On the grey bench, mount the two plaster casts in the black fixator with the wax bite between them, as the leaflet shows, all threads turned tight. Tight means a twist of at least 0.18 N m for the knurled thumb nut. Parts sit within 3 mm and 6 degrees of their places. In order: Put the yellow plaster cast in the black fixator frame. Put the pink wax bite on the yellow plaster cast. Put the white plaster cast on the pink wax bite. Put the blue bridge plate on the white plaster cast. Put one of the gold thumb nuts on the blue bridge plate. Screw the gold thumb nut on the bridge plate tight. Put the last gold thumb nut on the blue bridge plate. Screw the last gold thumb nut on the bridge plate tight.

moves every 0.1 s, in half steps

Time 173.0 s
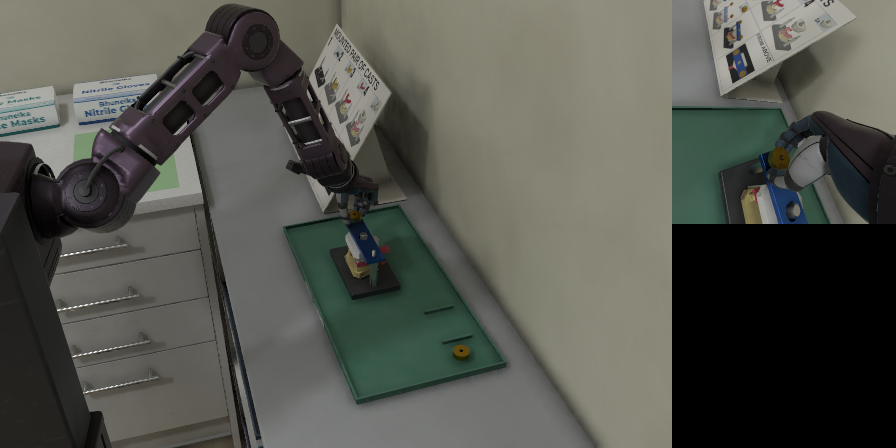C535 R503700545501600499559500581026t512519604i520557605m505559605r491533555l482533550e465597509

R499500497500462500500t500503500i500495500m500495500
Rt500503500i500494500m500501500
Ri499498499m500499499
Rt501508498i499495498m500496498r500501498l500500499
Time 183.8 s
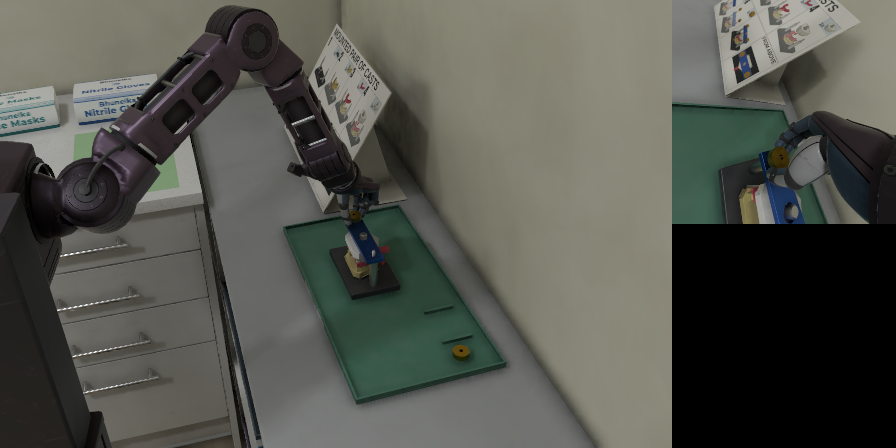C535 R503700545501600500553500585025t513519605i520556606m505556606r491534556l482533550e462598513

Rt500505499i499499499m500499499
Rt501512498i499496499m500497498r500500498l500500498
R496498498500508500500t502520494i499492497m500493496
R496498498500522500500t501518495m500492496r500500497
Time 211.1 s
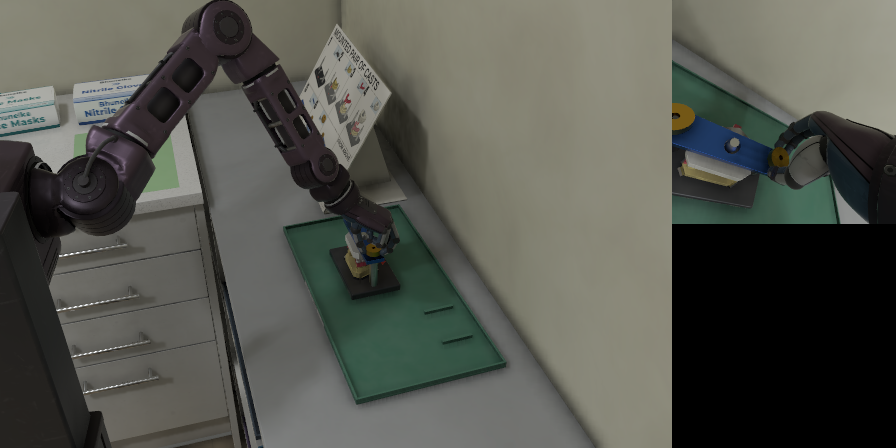C535 R511699517500600500599500489021t512522604i520555605m505555604r492533550l482533545e449601526

R497498501500622500500m500494498r499501498
R499498502500622500500e462582551
R499498502500622500500
R497498501501622498500
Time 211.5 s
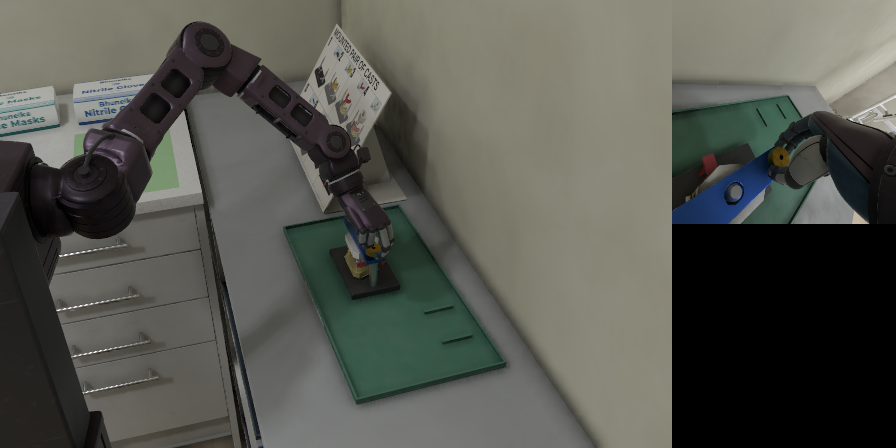C535 R511699517500600500559500419021t512523604i521556605m505556605r491534548l482534544e441616536

R498498499500596500500t502508498i499496499m500496499
R498498499500552500500t500499500i500499500m500499500
R499498497500492500500t500497500i500501500m500501500
R498500499500432500500t500495500i500504500m500503500
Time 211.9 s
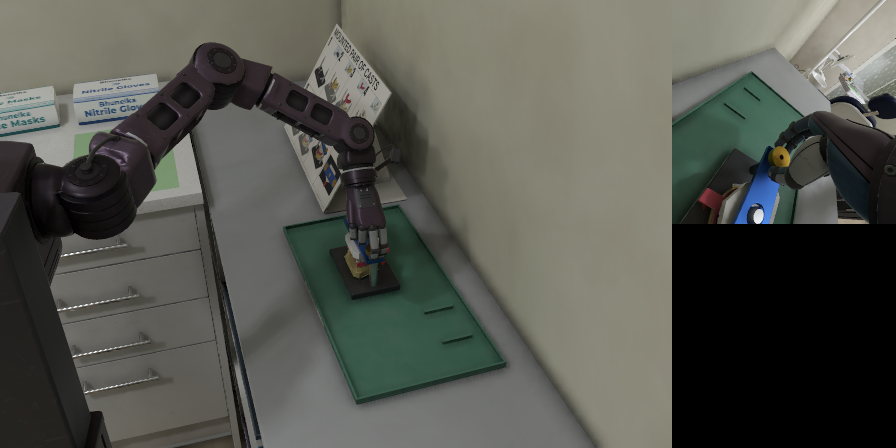C535 R511699517500600500524500403023t512521604i521557605m505557605r491534548l482534544e445622536

R498498499498396499500t500495500i500505500m500504500
R496498498498380499500
R499496497498378499500r500500502l500500501
R500498496500378500500i499501500m500501500r500498502l500499503
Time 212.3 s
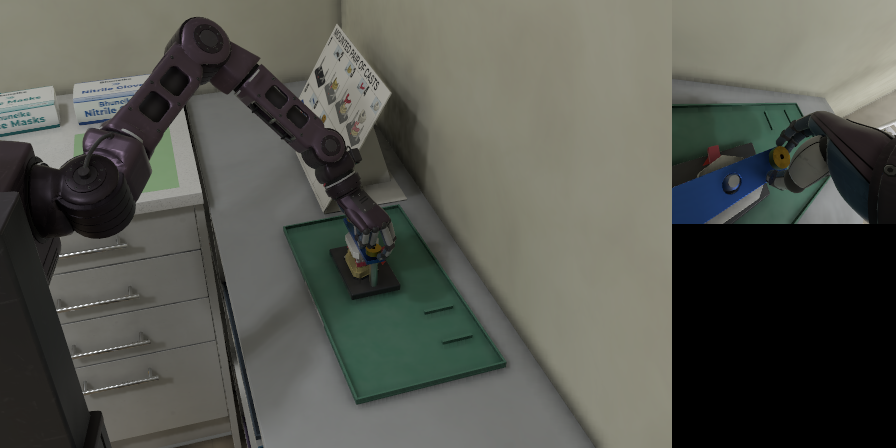C535 R511699518500600499583500445032t512517604i521561605m505561605r491534548l482534544e442609533

R500498496500378500500t501500500r500500505
R496500498500378500500m500501500r500500503l500499505
R496500500500378500500
R496500500502380501500r500500502
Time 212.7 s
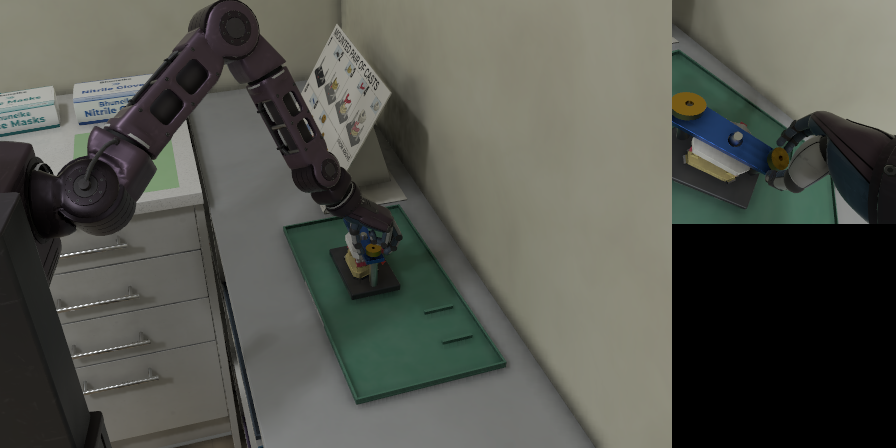C535 R511699517500600499597500524033t513516604i520562605m505562605r492533552l482533549e457598518

R496500498502380501500t500505500i500496500m500495500r500500503e592482377
R498500499502382501500l501500501
R499500497500402500500i500496500e552512433
R497500497500446500500t500499500i500496500m500495500
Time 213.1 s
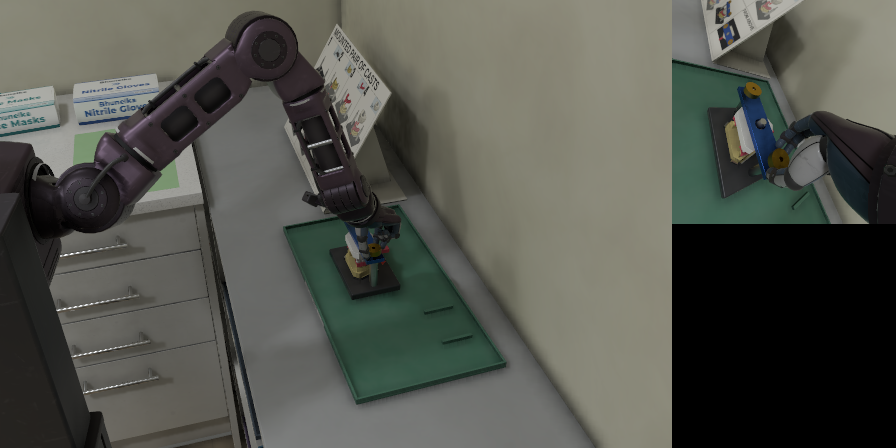C535 R511699518500600500553500585026t513519605i520558605m505558605r492533555l482533550e471596498

Ri500496500m500495500
R497500501500498500500i500496500m500498500
Ri500496500m500501500
R497500497i500495500
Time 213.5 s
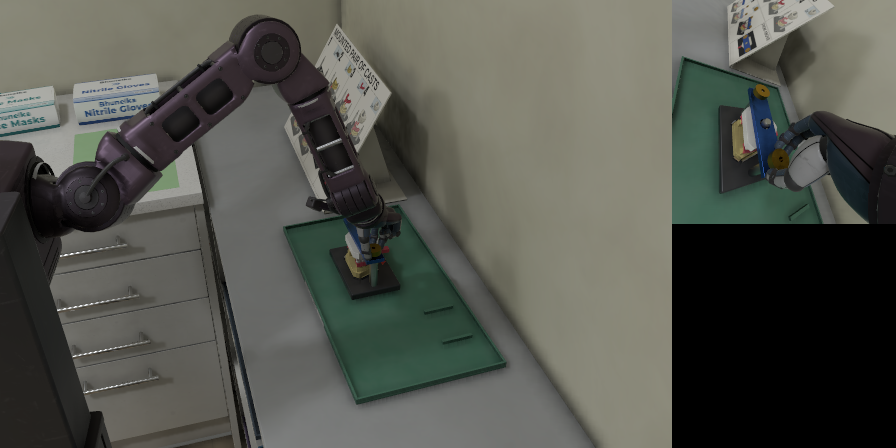C535 R511699518500600500546500589025t513518604i520555605m505556606r492533555l482533550e472597498

Rt500506499i499498499m500496499
R498500499500506500500t501511498i499496498m500493498r500500498l500500498
R498500499500542500500t501515497i499494498m500491497
R498498499500584500500t501511497m500493497r500500497l501500498
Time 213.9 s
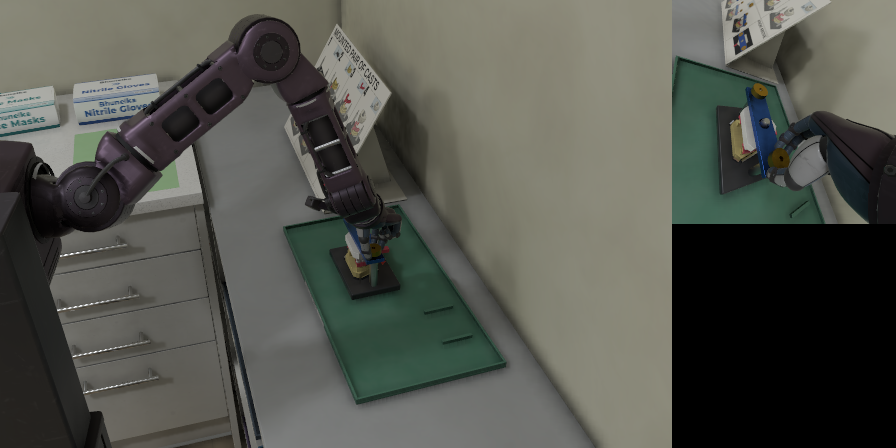C535 R511699518500600500554500584022t513521604i520554605m505555605r492533554l482533549e471596500

R498498499498612499500t501510498i499495499m500494498l501500498
R498498499498620499500t501511497i499494498m500493497r500500498
R498498499500622500500t501513497i498493498m500492497r500500498l500500498
R499498497501622498500t501515496i498492498r500500498l500500498
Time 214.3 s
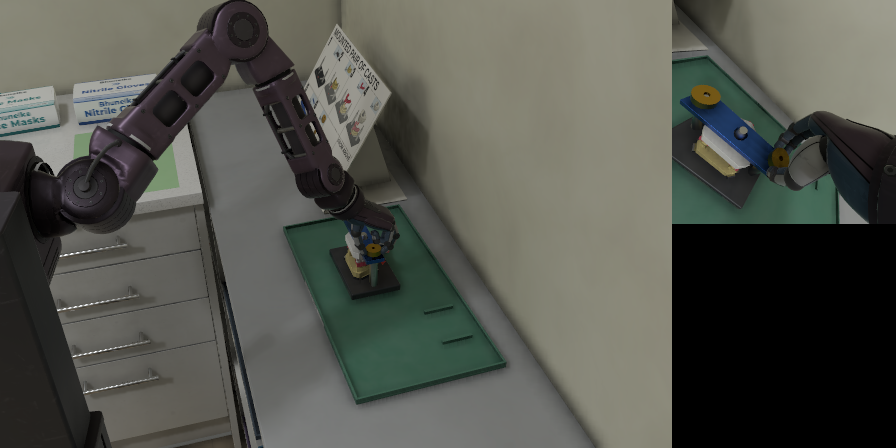C535 R511699517500600499598500522021t513521604i520554605m505555605r492533552l483533547e456598518

R497498497501622498500r500500498
R496498498501620498500r500500498l500501498
R496498500500620500500t500515496r500501498
R496498500500620500500e474584543
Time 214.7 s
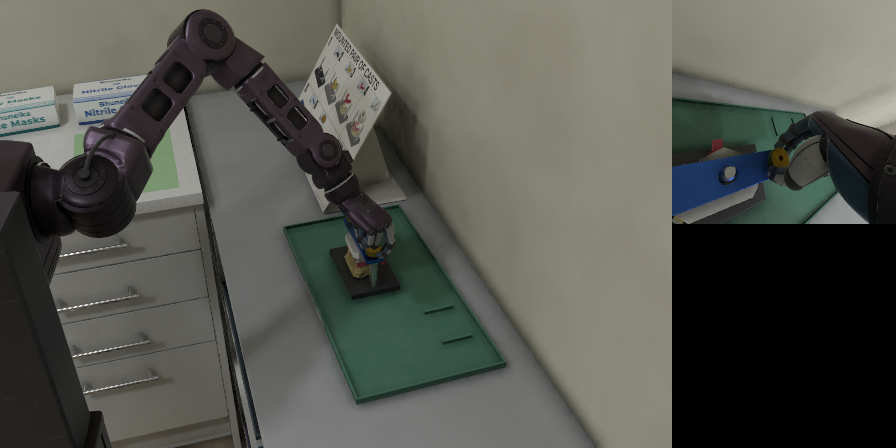C535 R512699517500600500582500442021t513521604i520554605m505555605r492533549l482533545e442609533

R496500500500620500500
R496500500502614501500t501511497i499493498m500493497r500501499l500501499
R496500498500578500500t501504499i500497499m500497499r500500499l500500499
R496500498500530500500t500499500i500501500m500501500r500499500l500500501
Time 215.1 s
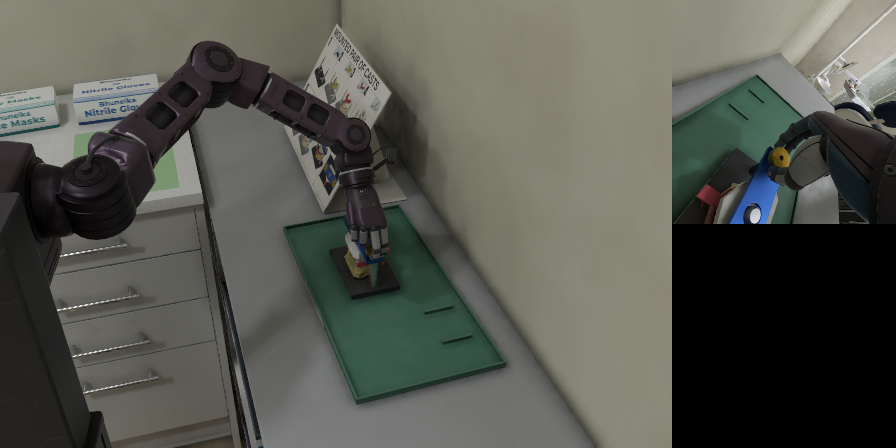C535 R512699517501600500522500403021t512521604i520555606m505556605r492534548l482534544e445623536

R496498498500466500500t500497500i500503500m500503500r500499501l500499501
R496498498501414503500t500495500i499505500m500504500
R498498499499386502500t500494500i499507499m500506499r500500502l500499502
R499498497498378499500t500497500m500506499r500501504l501499502
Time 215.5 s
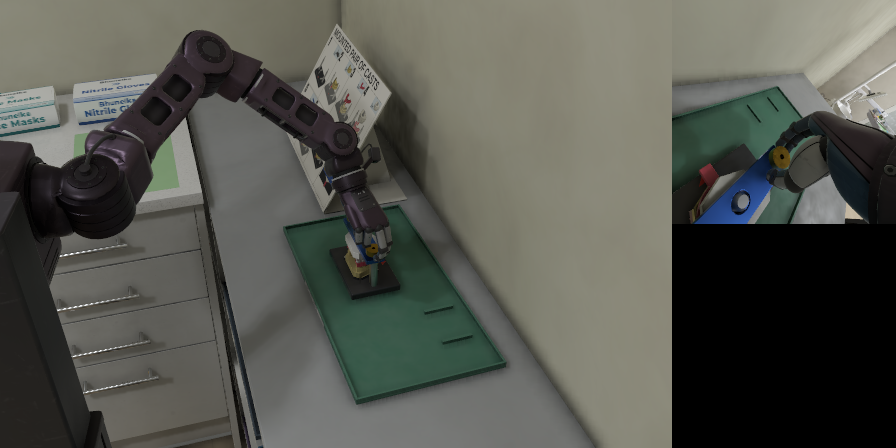C535 R511699518500600500561500421031t512517604i520560605m505560605r492533549l482533545e441616536

R500498496498378499500i500503500m500503500l501500504
R497498497498376499500r500500503
R496498498500376500500m500499500
R496498500500376500500i500499500m500499500r500500502l500500502
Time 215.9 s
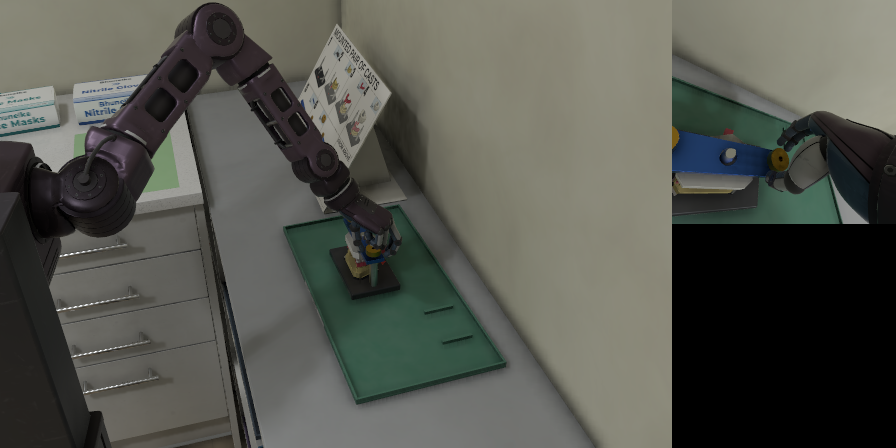C535 R512699517501600499600499490035t512516604i520563605m505563605r492534553l482533549e450601525

R496500500502376501500r500500502e599460386
R494500499502378501500t500504500i500495500m500496500
R494500499501380503500m500495500e590486371
R494500499500382500500i500495500m500495500e568504401
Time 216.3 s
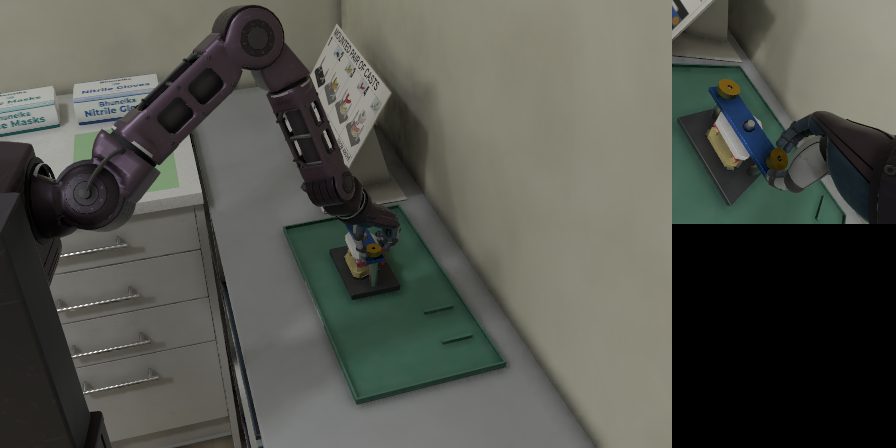C535 R512699517500600499576500566029t512518604i520559605m505560605r492534555l482533550e467595504

R494502499500416500500t500503500i500495500m500495500
R492502499500460500500t500499500i500495500m500495500
Ri500499500m500495500
Rt500502500i500498500m500499500
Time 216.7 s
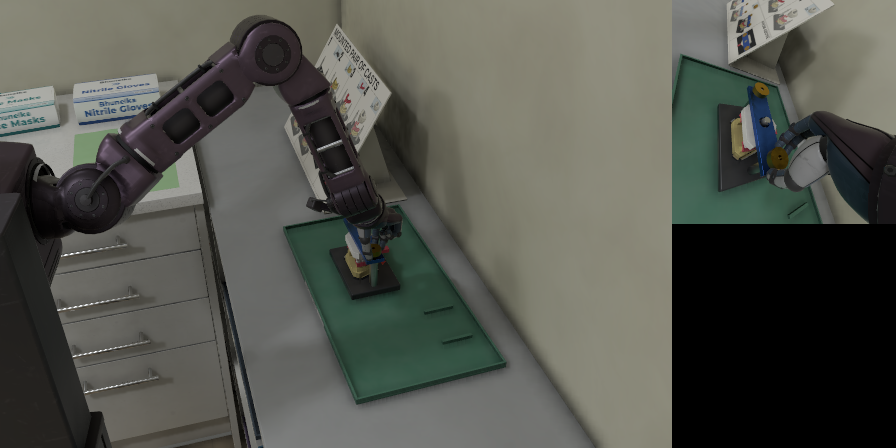C535 R512699517501600500546500589025t512518604i520556606m505555606r492534555l482533550e472596497

Rt501509499i500496499m500497499r500500499l500500499
R496500498501516503500t501515497i499492498m500494497r500500497l500500498e492504523
R497500501502558501500t502516496i499491497m500492496e470504559
R497498501500598500500t501516496i499489497m499490496l501500498
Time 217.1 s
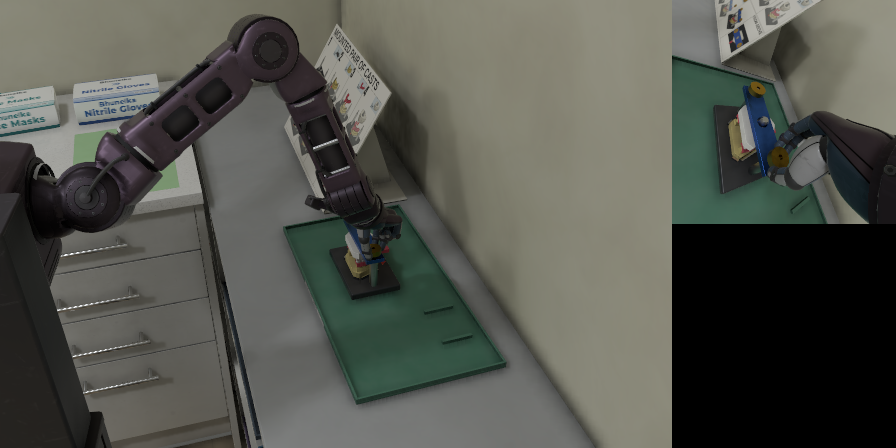C535 R512699517500600500552500585022t512521604i520556606m506556605r492534553l482533549e469597502

R497498501498618499500r500500498l501500498
R497498501500620500500t502516496i498491498r500500498
R498498499501620498500r500500498l500500498
R498498499501622498500
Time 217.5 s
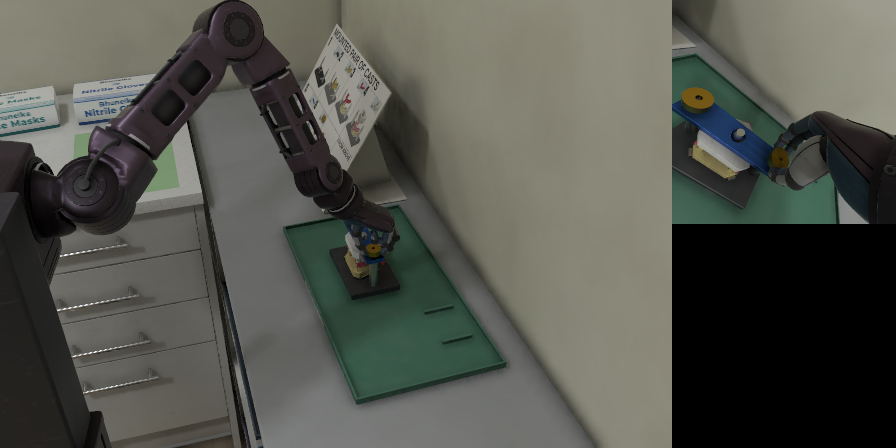C535 R512699517500600500599500514020t511521604i520554606m504554605r492533551l483533546e454599521

R498498499501622498500t504517495m500493497r499500498l500500498
R498498499500622500500e438568566
R497498501500622500500
R497500503502620501500m501494498r500501499l500501499
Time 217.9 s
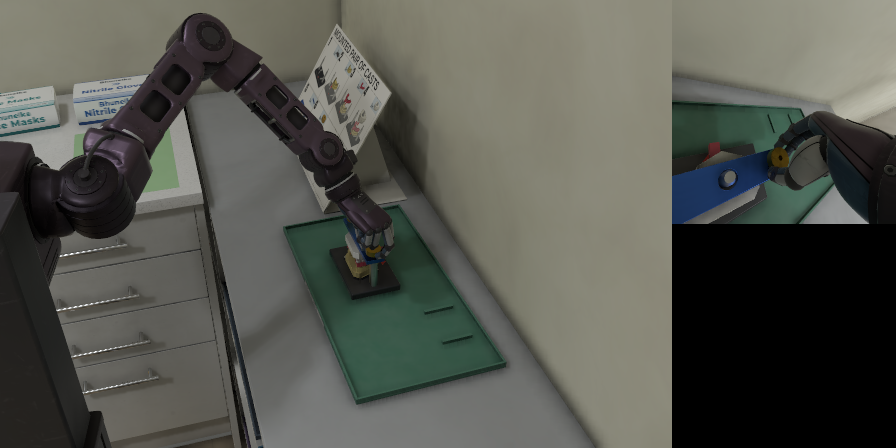C535 R511699517500600500577500436020t512521604i520554606m504554605r492533549l482533545e441611534

R497498501501620498500
R497498501500602500500t502509498i499494498m500495499
R500500500500560500500t500501500i500498500m499498500r500499500l500499500
R500500500500504500500t500498500i500501500m499501500
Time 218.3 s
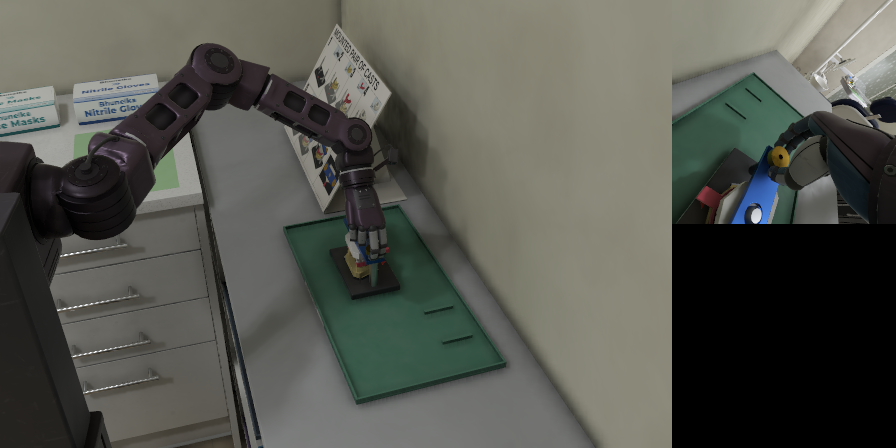C535 R511699517500600500520500402021t512522604i521556606m505555606r492534548l482534544e445623536

R500498500500442500500t500496500i500503500m500503499
R497498501500400500500t501494500i500508499m500506499r500500501l500500501
R498498499500382500500i499508499m501506499r500500503l501499502
R500496496498378499500t501498500m501506500l501500504
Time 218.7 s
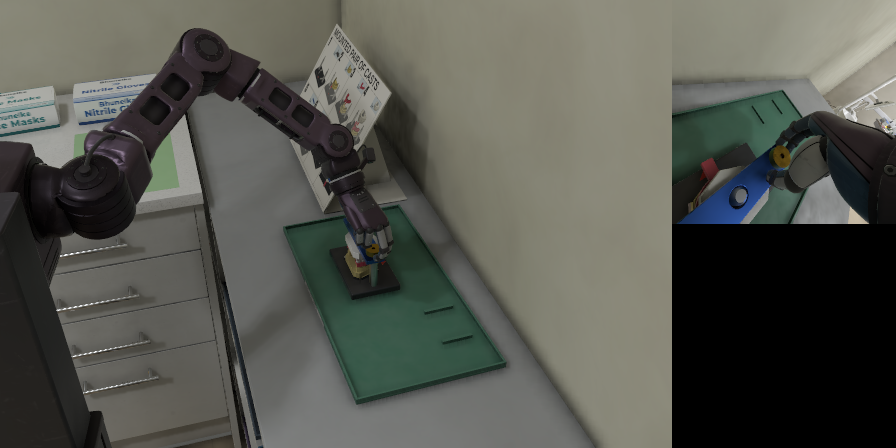C535 R511700518500600500567500426033t512516604i520562605m505561605r492533549l482533545e440615536

R502496496498378499500i499501500m501502500r500501504
R501496498498378499500i500498500r500501503l500500502
R498498499500378500500r500501503l500500502
R496500500500376500500r500500502
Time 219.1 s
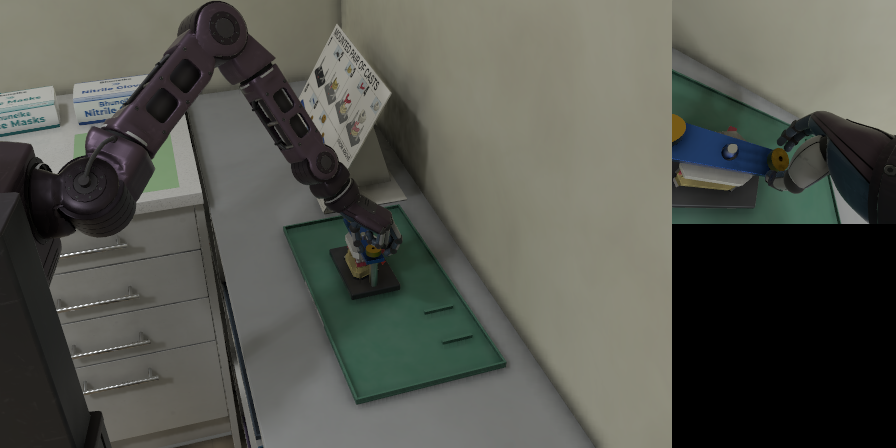C535 R512699517500600499600500498034t513516604i520563605m505563605r492534553l482532548e451600523

R496500500502376501500r500500502
R496500500502378501500t500504500i500495500m500496500l500500501
R496500500502380501500
R496500498502396501500t500504500i500495500e559510421
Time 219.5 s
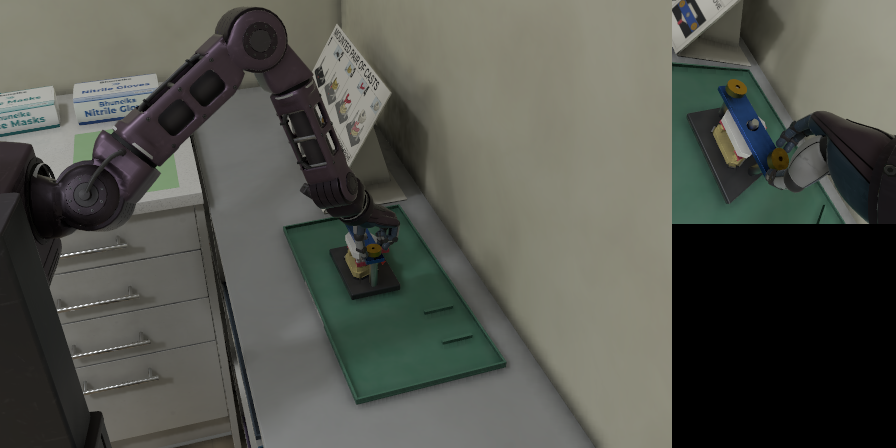C535 R512699518501600499570500572029t513518604i520559605m505560605r492534555l482532550e468596503

R495500498500434500500t500499500i500495500m500496500
Ri500495500m500496500
Ri500499500
Ri500501499m500496500
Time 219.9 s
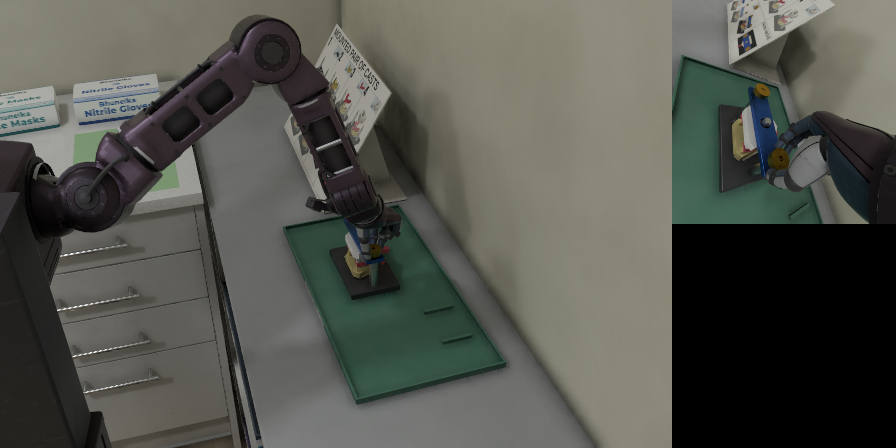C535 R511699518501600500546500589026t513518604i520555606m505556605r492534555l482532550e472597498

Rt500503500i500497499m500499500
Rt501510499i499494499m500497499r500500498l500501499
Rt501516496i499491498m499494497l501500498
Rt501515496i498491498m499493497r500500497
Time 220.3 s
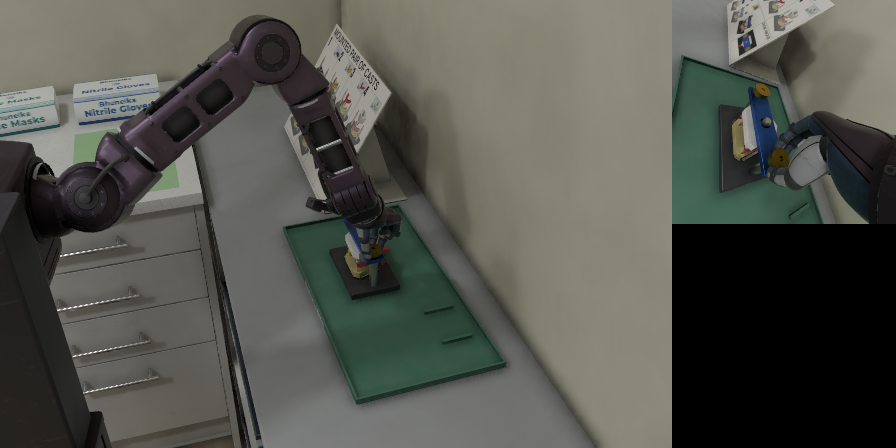C535 R511699518501600500546500589022t513520604i520555605m505556605r492534554l482533549e472597498

R498500499500532500500t501515496i499490497m500492497l501500498
R500500500500578500500r500500498l501500498
R498498499500610500500r500500498
R498500499500618500500r500500498l500500498
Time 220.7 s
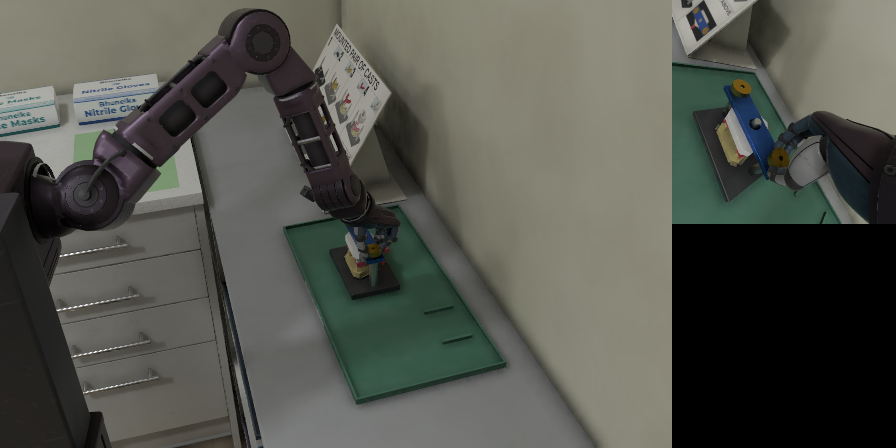C535 R511699517500600500579500562021t512521604i521554605m506555605r492534552l483533547e466596507

R498500499500620500500
R498498499501620498500t502515496m499493498r500500498l500500498
R499498497501622498500
R498498499501622498500
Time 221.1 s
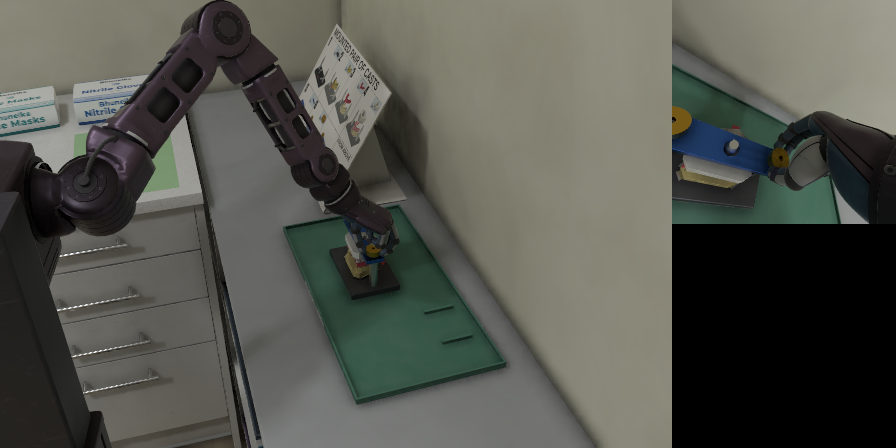C535 R512699517500600500600500495021t512521604i521554605m505555605r492534550l483533545e449602526

R496498498500622500500r499501498l500501499
R496500498500622500500e465586550
R496500500500622500500
R496500500500618500500t502514497i498492498m500494498
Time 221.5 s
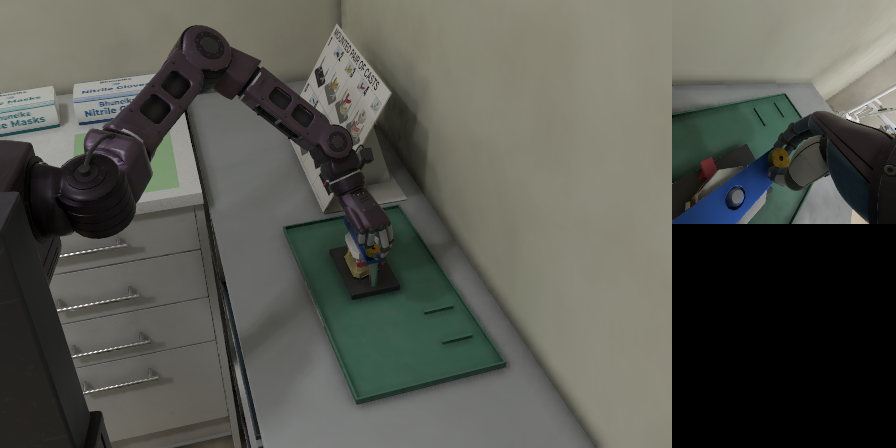C535 R511699517501600500555500416020t512522604i521554605m505555605r491534548l482534544e441617537

R496500500500586500500t501506499i499496499m500497499
Rt500499500i500499500m500499500
R496500498502478501500t500497500i500502500m500502500
R498500499501424503500t500495500i500504500m500504500
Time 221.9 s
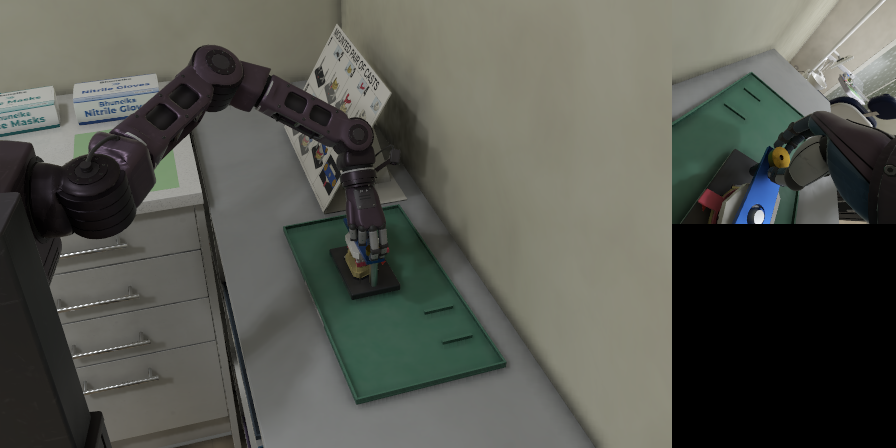C535 R511700517501600500525500403023t512520604i521556606m505557605r491534548l482534544e444623536

R498498499499388502500t500494500i499507499m500506499r500500502l500500501
R499496497498378499500t500497500i499507499m500506499r500499505l500499503
R498496495498378499500i499504500m500503500
R498498495498376499500r500500503l501498503
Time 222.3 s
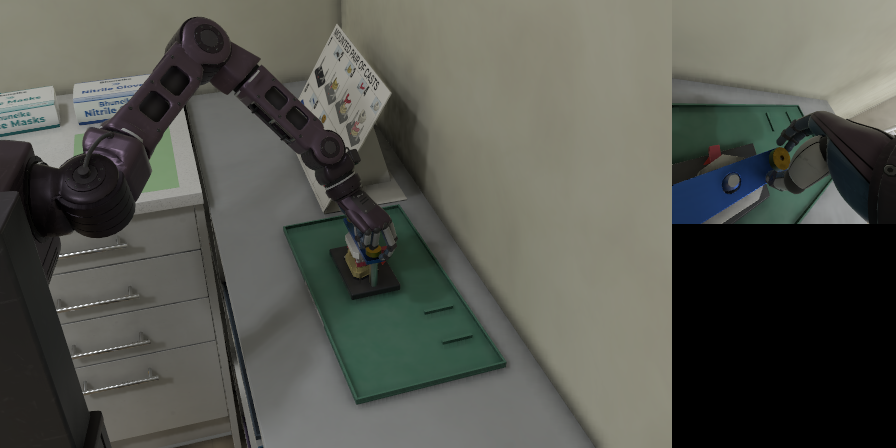C535 R512699517500600499585499448035t512516604i520563605m505563605r492533552l482533546e442609533

R497498497500376500500r500500502l501500503
R496500500500376500500i500499500m500499500r500500502
R495500502502376501500l500501502
R493500501501376503500t500502500i500498500m500498500r500500502e596470377
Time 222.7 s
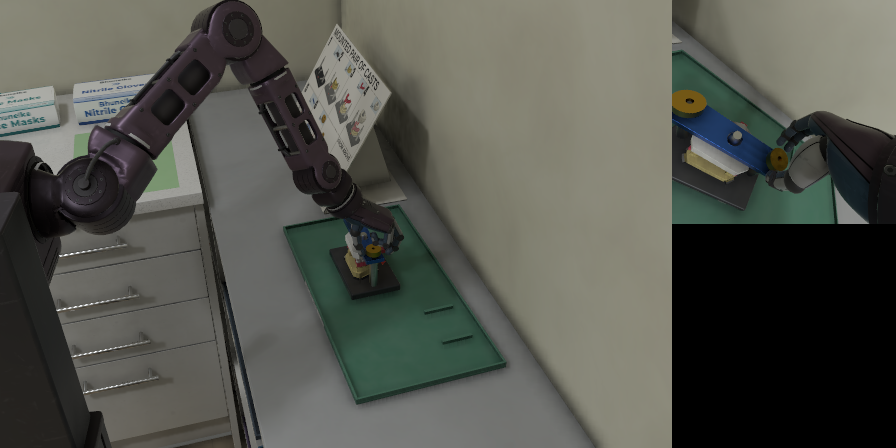C535 R512699517501600499596499526034t512516604i520563605m505563605r492533554l482533549e458598517

R493500501501378503500t500504500i500495500m500495500l500500501
R494500499502384501500
R494500499502408501500t500504500i500495500m500495500e545512437
R492502499500450500500t500499500i500495500m500495500
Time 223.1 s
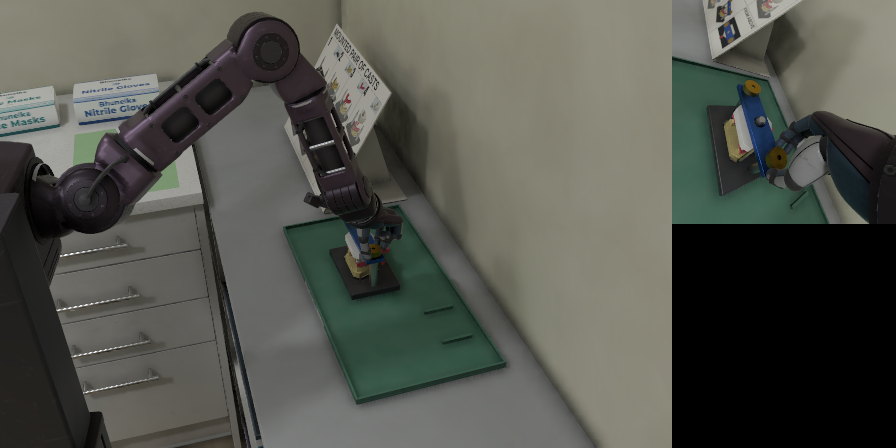C535 R512699517501600500553500585026t512519604i520558605m505558605r492533555l482533550e472596497

Ri500495500m500495500
Ri499500500m500495500
Rt501506499i499497499m500498499
R496498498502506501500t501513498i499495498m500496498r500500498l500500498
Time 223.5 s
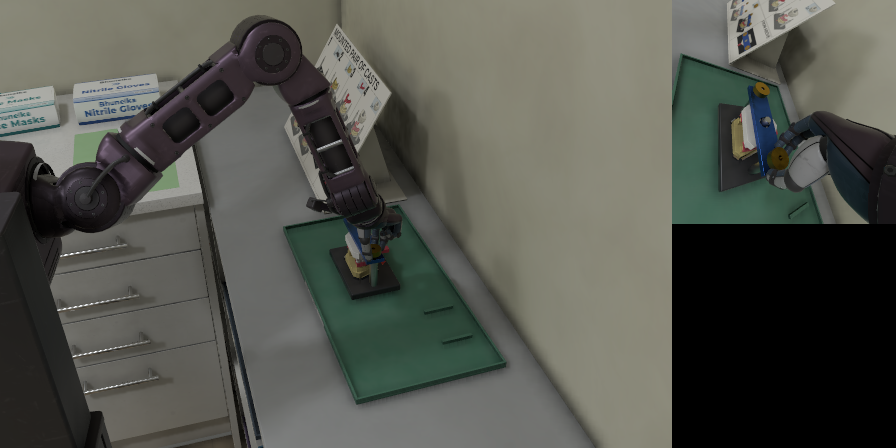C535 R512699517501600499546500589025t512519604i520556606m505555606r492533555l482533550e472597497

R496498500502544501500t502518496i499491498m500493497e477500542
R496498500502588501500t501515497m500492497r500500497l501500498
R495498502500614500500t502513497l501501498
R497498503500620500500t502514496i498491497r500500498
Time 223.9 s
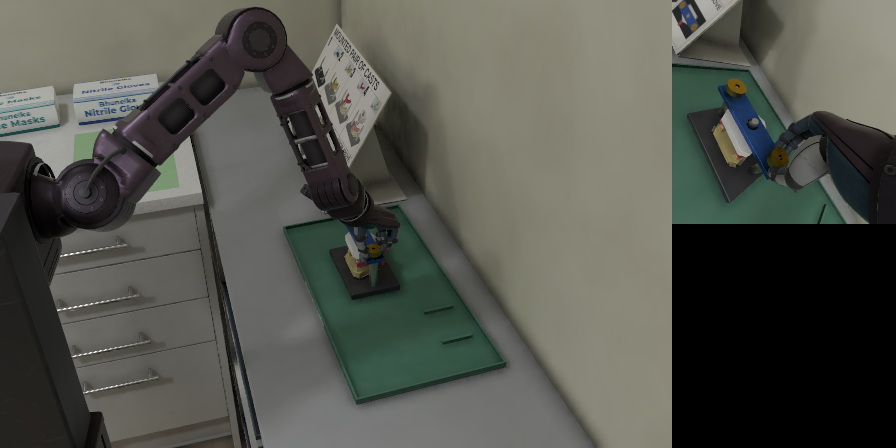C535 R511699517500600500583500556021t511522604i520555606m505555605r492533553l482533548e464596509

R497500501498620499500t503515496m500492497r500500498l500500498
R498498499501620498500t503516496r500500498l500500498
R498498499501622498500r500500498
R497498501501622498500
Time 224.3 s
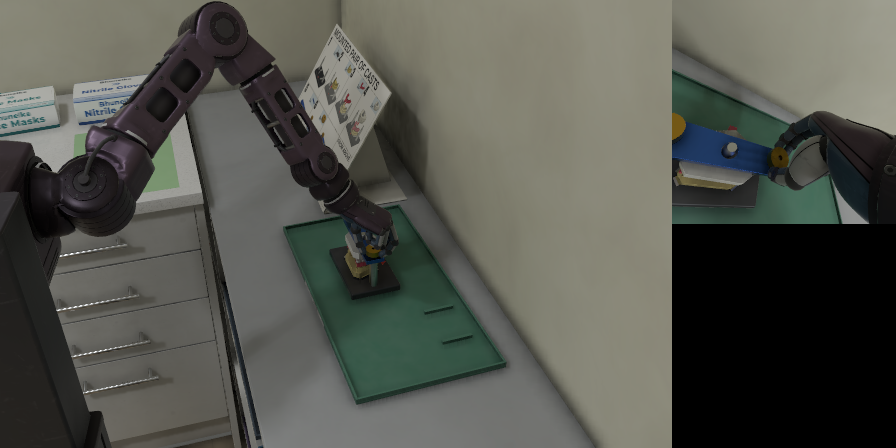C535 R512700517500600500598500478021t512521604i520554605m505554605r492533550l482534545e448603528

R497498501500622500500i499492498r500501498l500501498e450578559
R497498501500620500500
R497500503502620501500
R497498501500614500500t503512497i499494498m500494498
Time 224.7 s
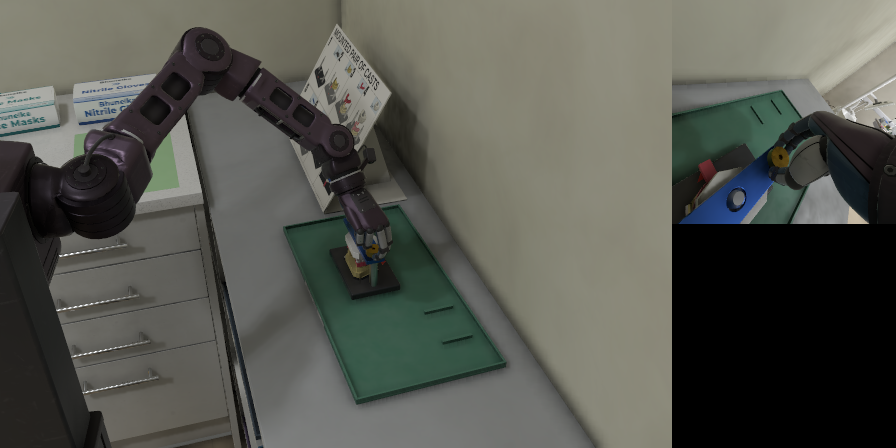C535 R511700517500600500550500413021t511522604i520555605m505555605r492534549l482535544e441618536

R499498502500574500500t501504499i499497499m500498499
R499498502500524500500t500498500i500501500m500501500r500500501l500500501
R497498501500460500500t500496500i500503500m500502500
R498498499500412500500t500494500i500505500m500504500
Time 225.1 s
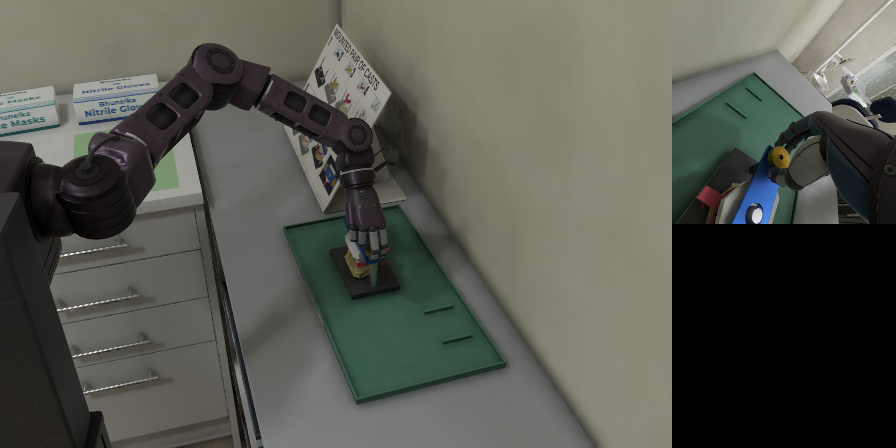C535 R511700517500600500529500404025t511520604i521557606m505557605r492534549l482535544e444622536

R498498499500384500500t501494500i499506500m500506500r500500502l501499502
R501496498498376499500t501497500m500506499r500499503l500499503
R501496498498376499500m500503500r500498503l500500503
R499498497500378500500t501501500i500500499r500499503
